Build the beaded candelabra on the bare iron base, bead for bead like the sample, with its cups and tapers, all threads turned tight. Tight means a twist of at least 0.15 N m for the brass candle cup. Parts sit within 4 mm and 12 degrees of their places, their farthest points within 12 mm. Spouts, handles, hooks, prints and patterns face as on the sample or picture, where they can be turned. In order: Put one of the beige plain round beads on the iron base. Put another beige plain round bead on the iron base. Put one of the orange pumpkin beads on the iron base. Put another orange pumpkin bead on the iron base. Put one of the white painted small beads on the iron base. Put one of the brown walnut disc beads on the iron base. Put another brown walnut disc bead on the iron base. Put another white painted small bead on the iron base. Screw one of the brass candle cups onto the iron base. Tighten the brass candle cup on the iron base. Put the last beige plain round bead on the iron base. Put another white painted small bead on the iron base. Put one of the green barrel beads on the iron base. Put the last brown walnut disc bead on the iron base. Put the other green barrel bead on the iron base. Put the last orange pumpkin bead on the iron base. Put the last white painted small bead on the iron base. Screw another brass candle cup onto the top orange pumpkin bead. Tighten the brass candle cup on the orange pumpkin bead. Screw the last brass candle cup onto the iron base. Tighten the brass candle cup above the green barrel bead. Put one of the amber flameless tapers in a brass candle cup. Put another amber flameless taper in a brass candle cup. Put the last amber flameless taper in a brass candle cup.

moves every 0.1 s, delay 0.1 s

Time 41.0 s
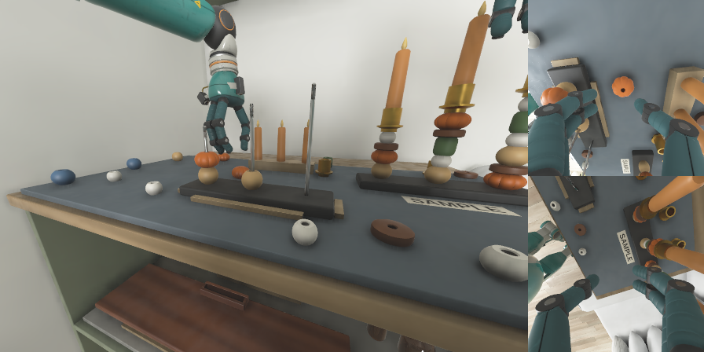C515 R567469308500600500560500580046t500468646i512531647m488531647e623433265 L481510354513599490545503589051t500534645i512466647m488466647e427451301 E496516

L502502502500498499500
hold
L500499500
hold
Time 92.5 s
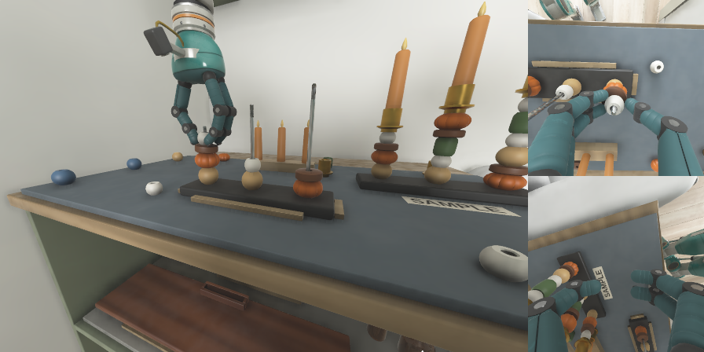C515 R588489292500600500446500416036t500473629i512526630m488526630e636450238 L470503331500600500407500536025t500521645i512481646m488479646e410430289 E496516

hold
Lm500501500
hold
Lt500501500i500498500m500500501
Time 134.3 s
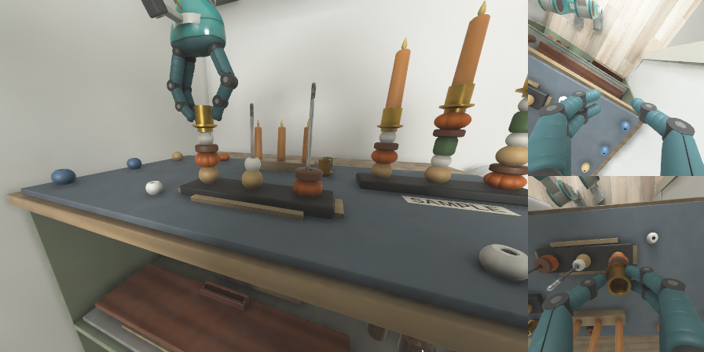C515 R472492331500600498405501530029t500477645i512521646m488525647e534416294 L407485299500600500402500482042t500530646i512471646m488471647e366439238 E496516

R501500501500463500500
R501500501500454500500
R500500501500449500500i500498499
R500499501500447501500
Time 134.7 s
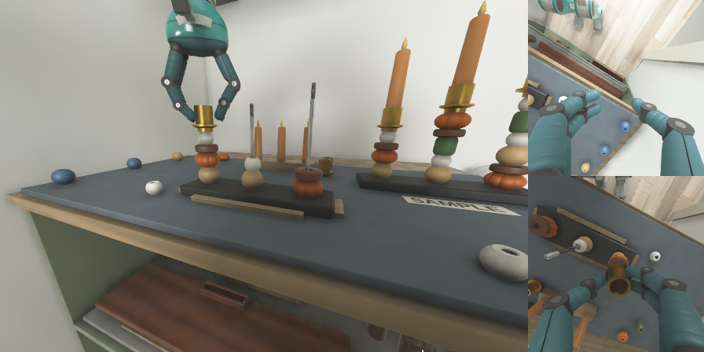C515 R472492331501600499405501468028t500477645i512521646m488524647e536420297 L407485299500600500402500482042t500530646i512471646m488471647e366439237 E496516

R500499501499447500500
R499500501500447500500
R499500501500448500500i500500501e504508506
R499500501500448500500
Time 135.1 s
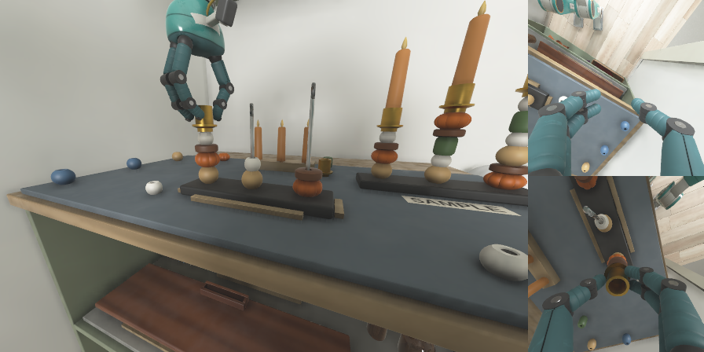C515 R472492332501600500456500410028t500477645i512520645m488524647e539424301 L407485299500600500402500482042t500530646i512471646m488471647e366439237 E496516

R499500501500447500500
R498500501499447501500t500499500i500503500
R498500501499448500500t500498500i500504500
R499500501500448500500t500498501e502508504
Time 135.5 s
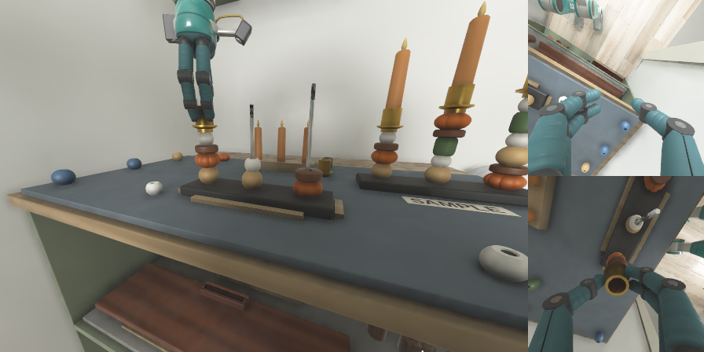C515 R472493332500600499531500405030t500476645i512522646m488524647e540429304 L407485299500600500402500482042t500530646i512471646m488471647e366439237 E496516

R499500499500447500500t500498501m500501500
R498499499500447501500
R499500500500448501500i500501500
R499500500500448500500
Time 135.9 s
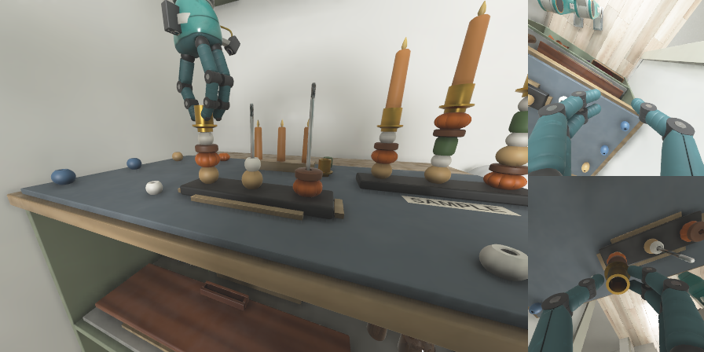C515 R471492332499600499589501455033t500474646i512524646m488525647e541433306 L407485299500600500402500482042t500530646i512471646m488471647e366439237 E496516

R499500499500447500500e500507503
R499500499500447500500
R499500499500448500500
R499500499500448500500
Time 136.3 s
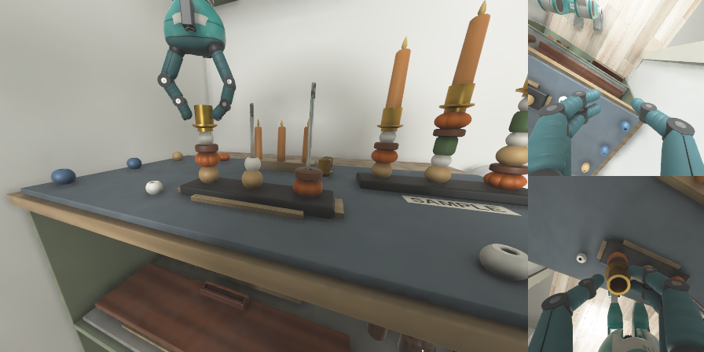C515 R471492332499600499595501530033t500474646i512525646m488525647e541436307 L407485299500600500402500482042t500530646i512471646m488471647e366439238 E496516

R500500499500447500500
R500500499500447500500
R500500498500448500500e501503501
R501500498500448500500t500502500i500499500m500498500
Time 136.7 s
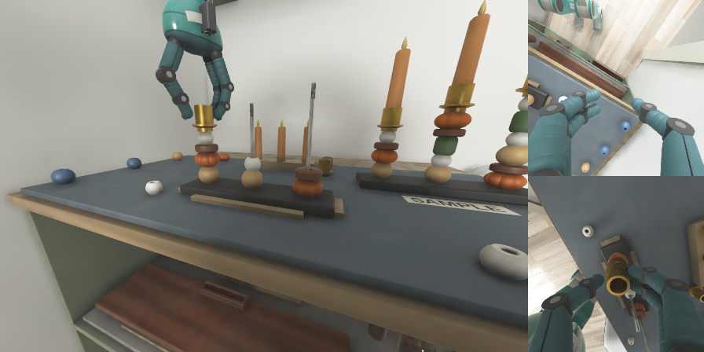C515 R471493331500600498546502589033t500474646i512525646m488525647e541439308 L407485299500600500402500482042t500530646i512471646m488471647e366439237 E496516

R501499499500453500500t500505500i500496500m500495500
R500500500500461500500t500505500
R500500500500475500500t500505500i500496500m500495500
Rt500505500i500496500m500501500
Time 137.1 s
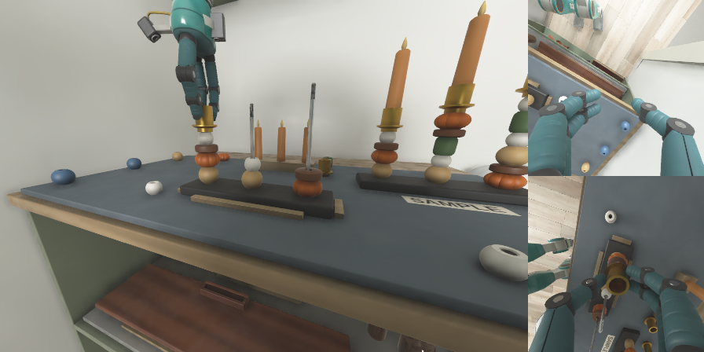C515 R471492331500600498492502600025t500479646i512521646m488522647e542441309 L407485299500600500402500482042t500530646i512471646m488471647e366439237 E496516

R500501500500507500500t500500499i500496501m500501500
R499501500500523500500t500499500i500496501
R499501501500538500500t500509497i500495498m500491498
R500500501500547500500t500521492i500487495m500483495
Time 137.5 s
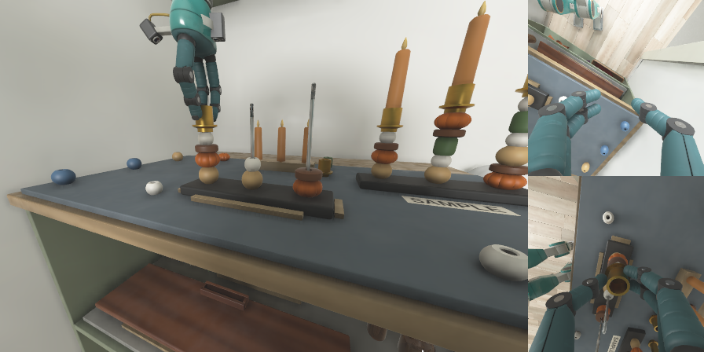C515 R471493331500600498521502598023t500480645i512518647m488523647e542440308 L407485299500600500402500482042t500530646i512471646m488471647e366439237 E496516

R500500500500551500500t500527487i500482492m500478492e501492497
R500500501500552500500t500528485i500480491m500476490
R501500501500553500500t500530483i500477489m500473488
R501499500500553500500
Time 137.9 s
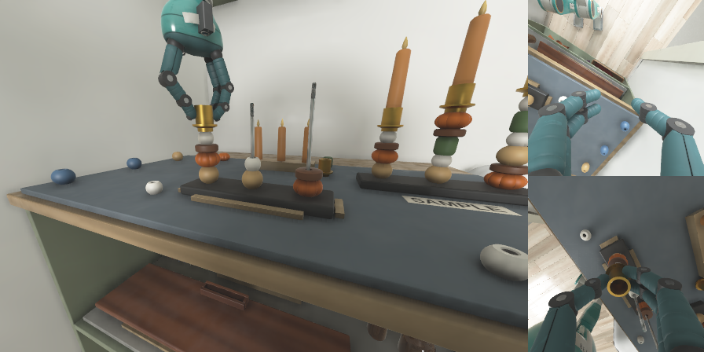C515 R471493332499600499583501556019t500483645i512517646m488522646e541437307 L407485299500600500402500482042t500530646i512471646m488471647e366439237 E496516

R501499500500553500500e501490496
R501499499500552500500i500478490
R501499499500552500500
R501500499500553500500
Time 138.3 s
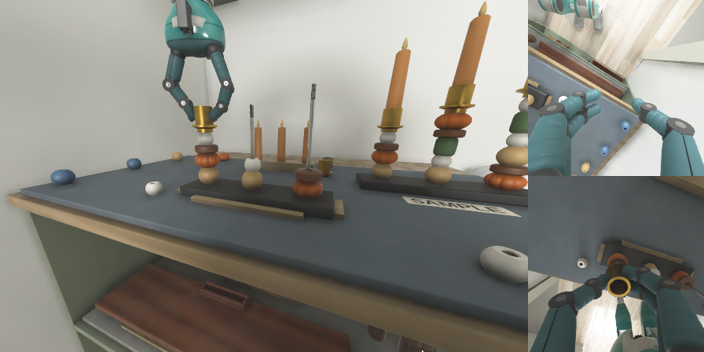C515 R471493332500600500598500481019t500483645i512516646m488521646e541434306 L407485299500600500402500482042t500530646i512471646m488471647e366439237 E496516

R501500498500553500500e500490495
R501499498500552501500
R501500498500552500500
R501500498500553500500
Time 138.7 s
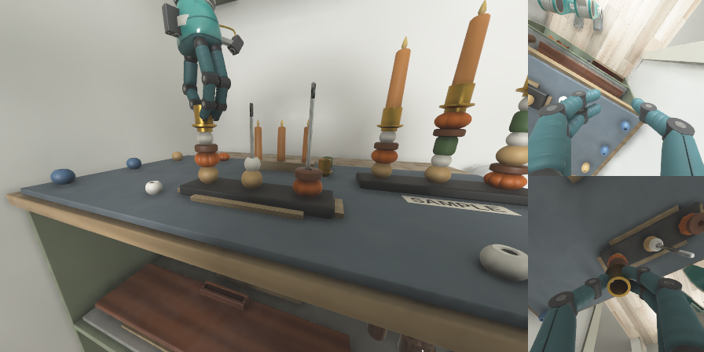C515 R472493333500600500557500418018t500483644i512516646m488521646e541430304 L407485299500600500402500482042t500530646i512471646m488471647e366439237 E496516

R500500498500553500500e497488493
R500500497500552500500
R500500497500552500500
R499500498500553500500
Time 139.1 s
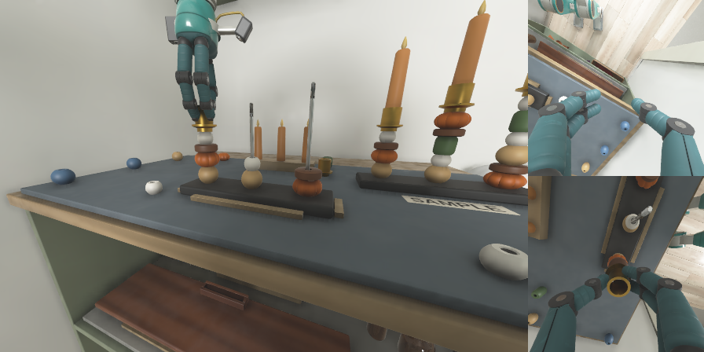C515 R472492332500600500483500402018t500483644i512516646m488521646e540426302 L407485299500600500402500482042t500530646i512471646m488471647e366439238 E496516

R499500498500553500500
R499500498501553500500
R499500499500552499500
R499500499500552499500e491488490
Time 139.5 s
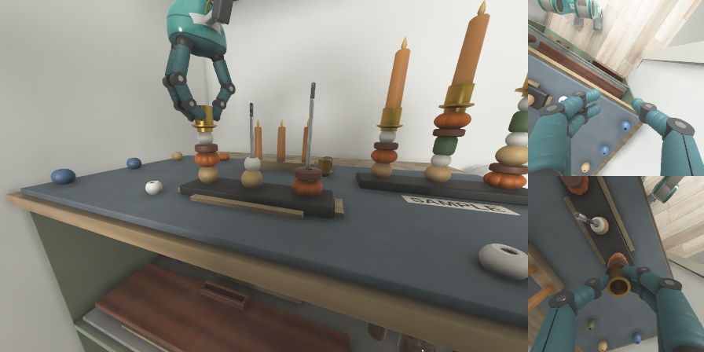C515 R472492331501600499418500442018t500483644i512516646m488521646e538422299 L407485299500600500402500482042t500530646i512471646m488471647e366439238 E496516

R499500499501553500500
R499500500501553500500
R499500501500547500500
R500500501500540499500
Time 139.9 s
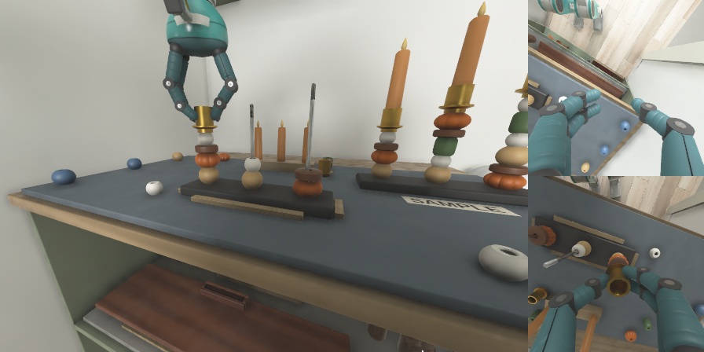C515 R472493331500600498401500513018t500483644i512516646m488521646e535418295 L407485299500600500402500482042t500530646i512471646m488471647e366439238 E496516

R500500501500526499500
R501500502
R501500502500502500500
hold
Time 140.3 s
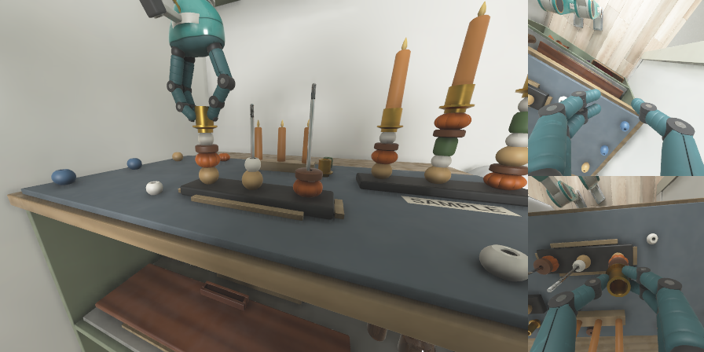C515 R472492330500600498407501536018t500483644i512516646m488521646e534417294 L407485299500600500402500482042t500530646i512471646m488471647e366439238 E496516

R500500500
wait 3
Ri500479491m500472488
R501500501t500516493i500489496m500485495
R501501502t500501500i500499500m500499500
Rt500499500i500501500m500501500
Rt500498500i500502500m500503500
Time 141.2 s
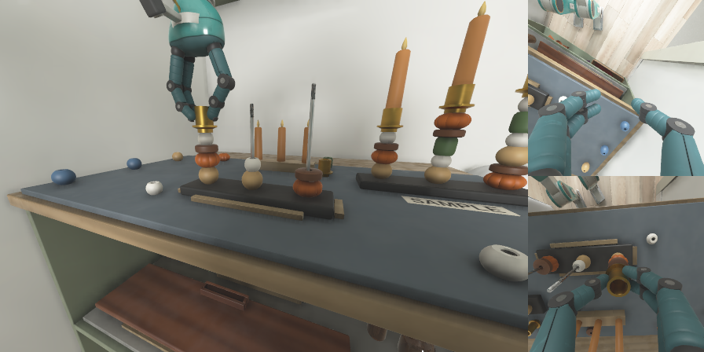C515 R472492331500600498407501536023t500481645i512518646m488523647e534417294 L407485299500600500402500482042t500530646i512471646m488471647e366439238 E496516

Rt500497500i500503500m500503500
Rt500497500i500504500m500503500
hold
Rm500499500
hold
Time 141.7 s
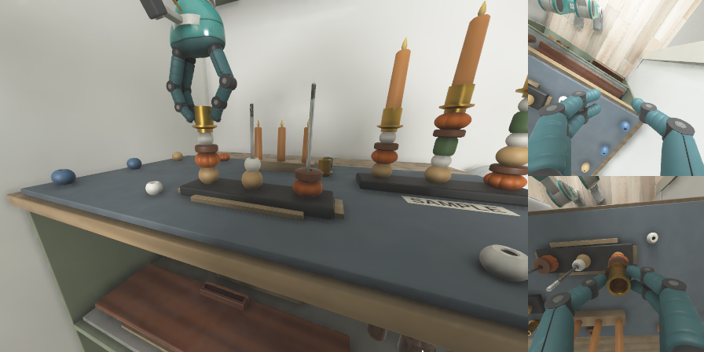C515 R472493331500600498407501536029t500478645i512522646m488526647e533417294 L407485299500600500402500482042t500530646i512471646m488471647e366439237 E496516

R500500500
R500500500500492500500
R501500500500479500500
R501500501500466501500t500498500
R500500501500455501500i500501500e506506506
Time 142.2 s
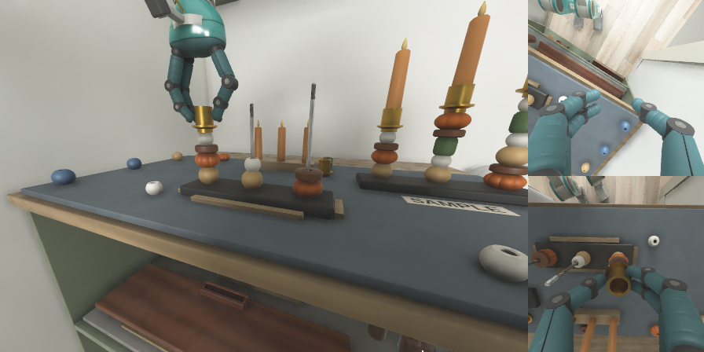C515 R472493331501600499401501515029t500478645i512523646m488525647e535418296 L407485299500600500402500482042t500530646i512471646m488471647e366439237 E496516

R500500501499449501500t500498500
R500500501499448501500
R500500502500448501500t500498500i500501500
R500500501500448501500i500501500
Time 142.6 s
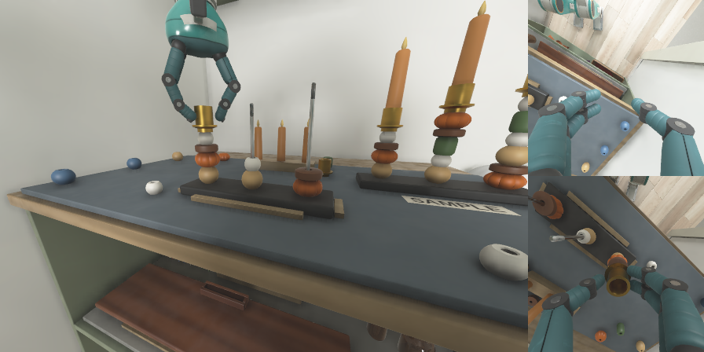C515 R472493331500600498417499445031t500476645i512523646m488525647e538422299 L407485299500600500402500482042t500530646i512471646m488471647e366439237 E496516

R499499501500447501500
R498500501500447500500
R498500501500448500500i500501500
R498500501499448501500e502509505
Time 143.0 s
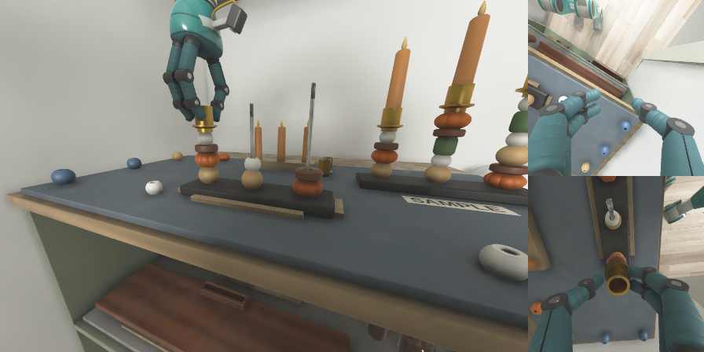C515 R472493332500600499480499402033t500474645i512524646m488525647e539427302 L407485299500600500402500482042t500530646i512471646m488471647e366439237 E496516

R499500501499447501500
R499500500500447501500
R499500500500448501500
R498499500500448501500
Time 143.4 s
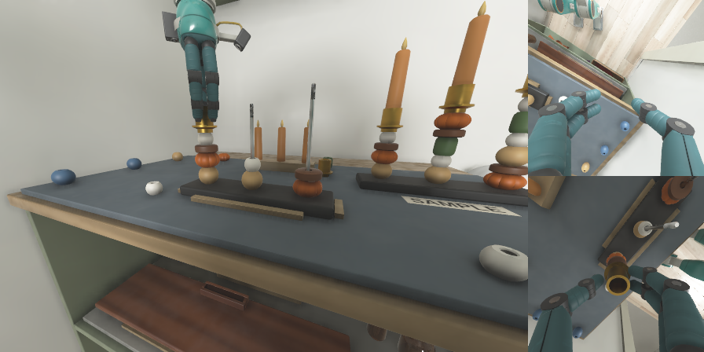C515 R471493332499600498554498416033t500474645i512525646m488525647e540431305 L407485299500600500402500482042t500530646i512471646m488471647e366439237 E496516

R498500500500448500500
R498500499500448500500e499506502
R499500499500447501500
R499500498500447501500
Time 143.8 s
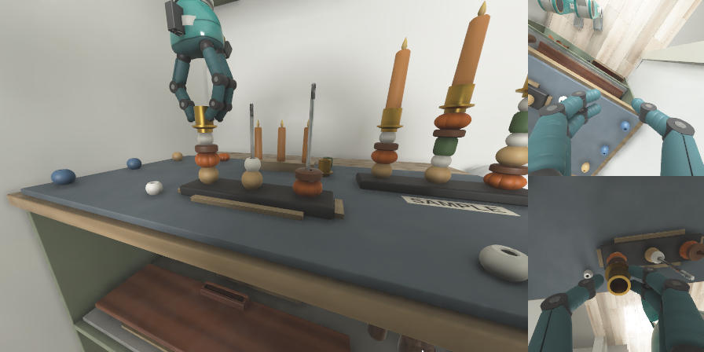C515 R471493332500600498598500478033t500474645i512525646m488525647e540435306 L407485299500600500402500482042t500530646i512471646m488471647e366439237 E496516

R500501499500448500500
R499500499500448500500
R500500499499447501500
R500499499499447501500e500505502
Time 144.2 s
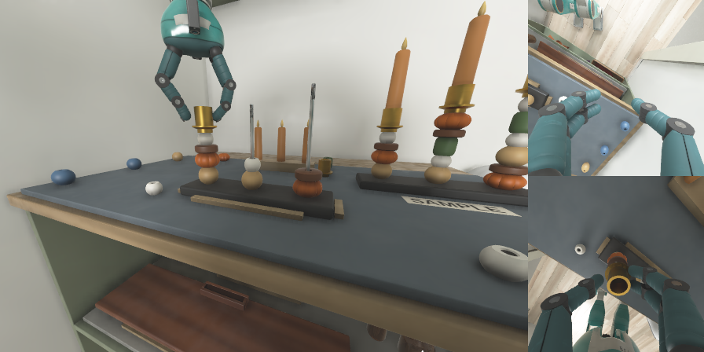C515 R471493331501600498585501553033t500474645i512525646m488525647e540438308 L407485299500600500402500482042t500530646i512471646m488471647e366439237 E496516

R501500499500448500500
R500500498500448500500
R500500498500451501500t500504500i500496500m500495500
R501499500500459501500
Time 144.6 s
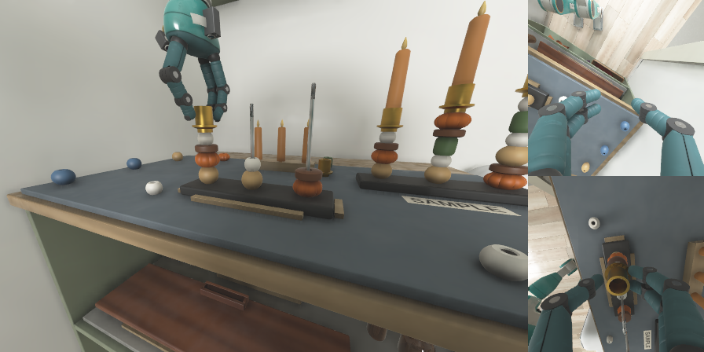C515 R471493331501600498524502597033t500474645i512525646m488525647e541441308 L407485299500600500402500482042t500530646i512471646m488471647e366439237 E496516

R501500500500472500500t500504500i500496500m500500499
R500501500500487500500t500504500i500496500m500502499
Rt500504500i500496500m500502500
Rt500504500i500496500
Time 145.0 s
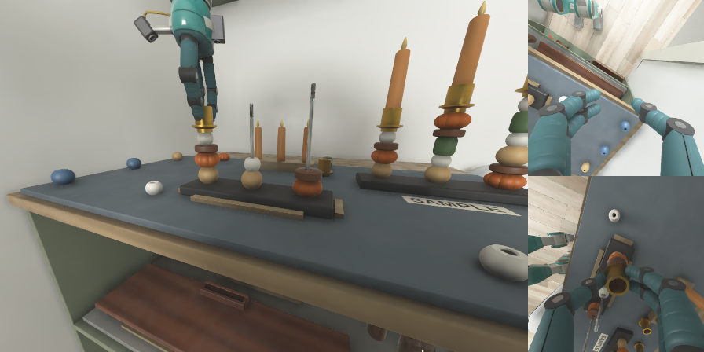C515 R471493331501600498490502599025t500479645i512520646m488524646e541442309 L407485299500600500402500482042t500530646i512471646m488471647e366439237 E496516

R500500500500500500500t500499500i500496500m500501500
Rt500505498i500497499m500497499
Rt500516494i500489496m500488497
R500500500500508500500t500526488i500481492m500480494
R500500500500522500500t500528486i500479491m500479493
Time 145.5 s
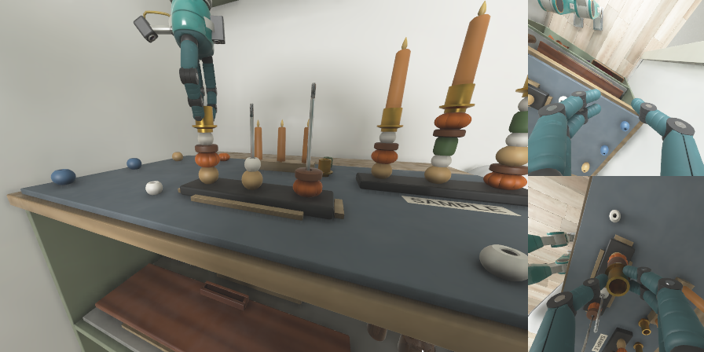C515 R471493331501600498494502600020t500482645i512517646m488522646e541442309 L407485299500600500402500482042t500530646i512471646m488471647e366439237 E496516

R499499501500537500500t500522489i500483493m500483494e500492497
R499499501500548499500t500522490
R500499501500554499500
R500500501501556499500
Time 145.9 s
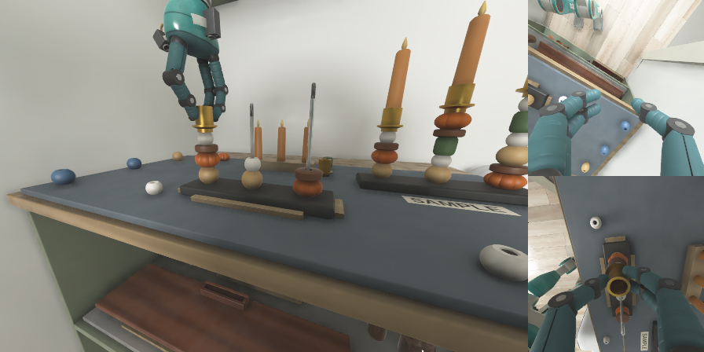C515 R471493331501600498556501583019t500483645i512517646m488522646e540439308 L407485299500600500402500482042t500530646i512471646m488471647e366439237 E496516

R500500501501556500500t500524488i500480492m500480493
R500500501500556500500i500481492
R501500500500556499500i500480492e499491496
R501500500500556499500t500527486i500478491m500477492
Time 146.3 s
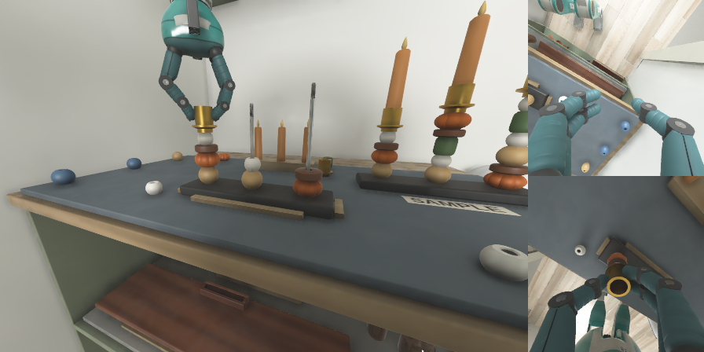C515 R471493332501600498599500514019t500483644i512517646m488522646e540436306 L407485299500600500402500482042t500530646i512471646m488471647e366439237 E496516

R501500500501556499500t500530484i500476489m500475490
R501500499501556499500
R501500499500556499500e499490495
R501500499500556500500
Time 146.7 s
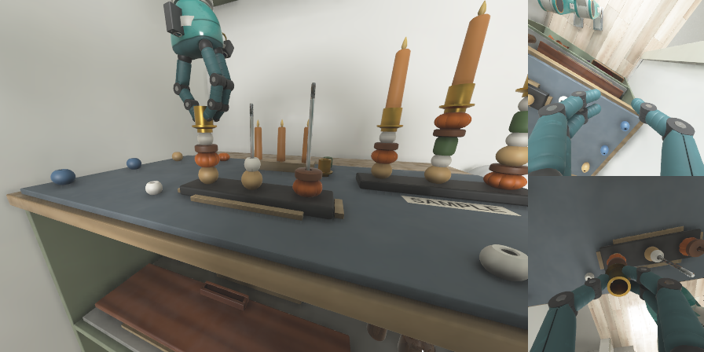C515 R471493333501600498577498437019t500483644i512517646m488522646e539432305 L407485299500600500402500482042t500530646i512471646m488471647e366439237 E496516

R500500498501556500500
R500500498501556499500
R500500498500556499500
R500500498500556499500e496488493
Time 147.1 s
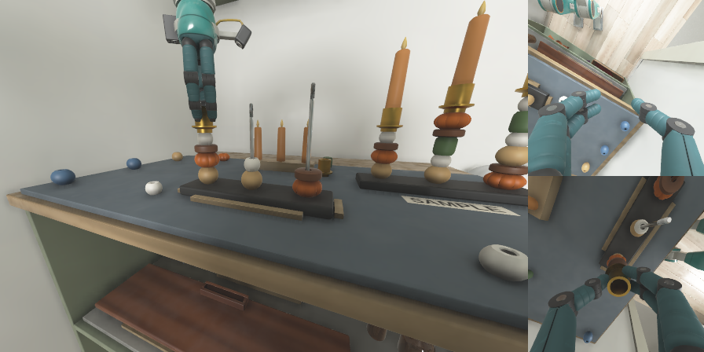C515 R472493332501600498505498400019t500483644i512517646m488522646e539428303 L407485299500600500402500482042t500530646i512471646m488471647e366439237 E496516

R499500498501550500500
R499500498501541500500
R499500499500534500500
R499500499500531499500
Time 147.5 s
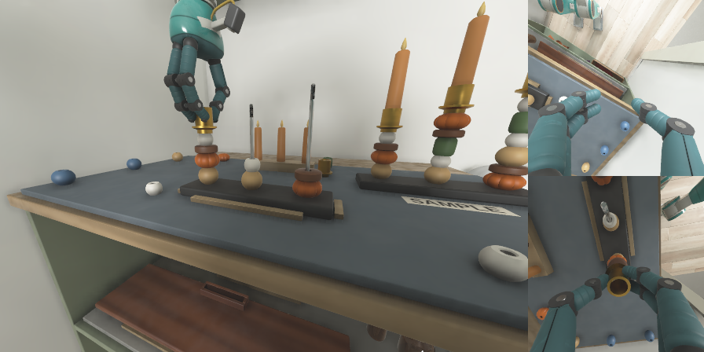C515 R472493332500600498445498417019t500483644i512516646m488522646e539424301 L407485299500600500402500482042t500530646i512471646m488471647e365439237 E496516

R499500500500526499500
R499500500500518500500
R499500500501513500500
R500500501500497500500
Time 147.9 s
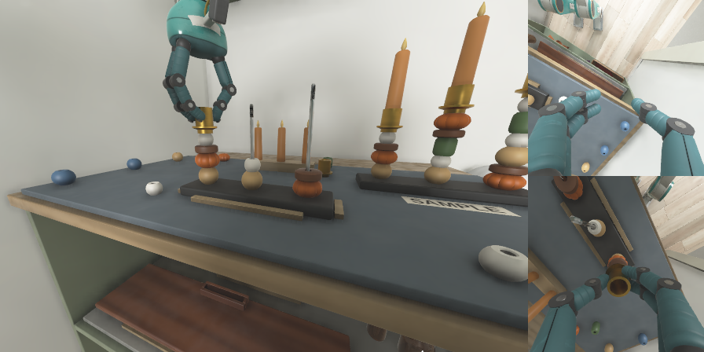C515 R472493331501600498423499436018t500483644i512516646m488522646e538423300 L407485299500600500402500482042t500530646i512471646m488471647e366439237 E496516

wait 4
Rt500521490i500483493m500481493
Rt500506498i500495499m500494499
Rt500499500i500501500m500501500
Rt500498500i500502500m500502500
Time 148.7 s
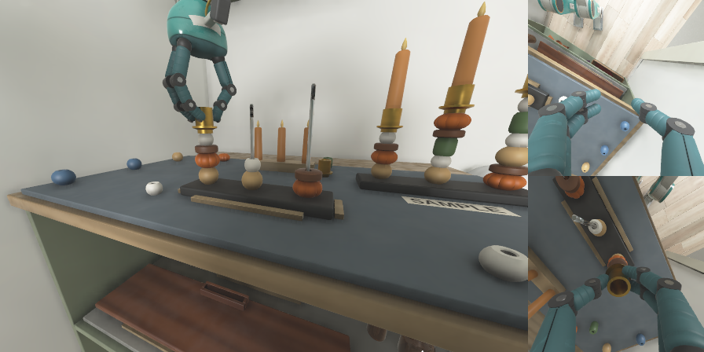C515 R473493331501600497427499431021t500482645i512517647m488523646e538423300 L407485299500600500402500482042t500530646i512471646m488471647e366439237 E496516

Rt500497500i500503500m500503500
Rt500497500i500503500m500503500
Rt500497500m500503500
Ri500502499m500501500
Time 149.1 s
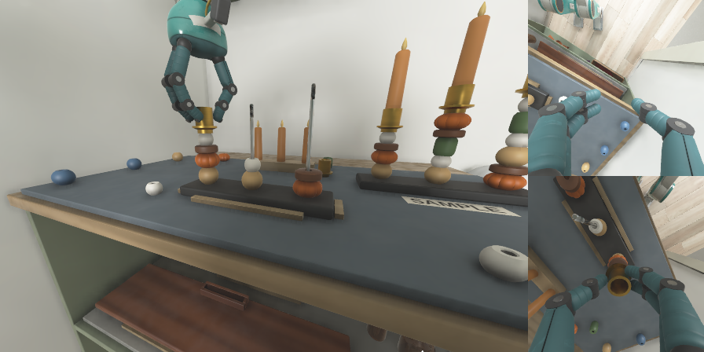C515 R473493332501600498427499431029t500478645i512521647m488527646e538423300 L407485299500600500402500482042t500530646i512471646m488471647e366439237 E496516

Rm500498500
Rm500497500
hold
Rt500498500i500502500
hold
Rt500499500
hold
R500499500 L499501499
R500493500 L494502497500499500500
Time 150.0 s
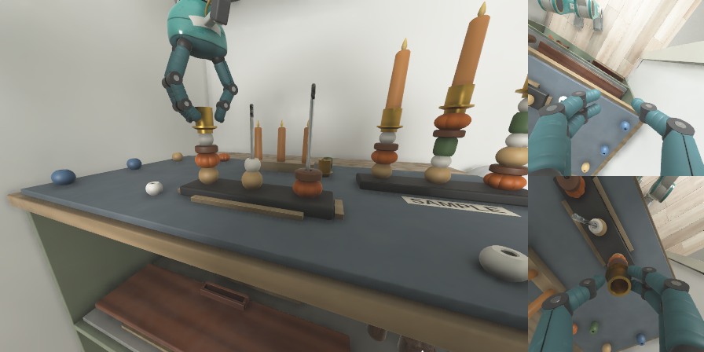C515 R473493332501600498428499431031t500476645i512524646m488525646e538423300 L407485299500600500402500482042t500530646i512471646m488471647e366439237 E496516

R500486499 L487505494500498500500
R502480498500501500500 L475509488500497500500
R507478495500503500500 L465513483500495500500
R518480487500505500500 L459516480500494500500
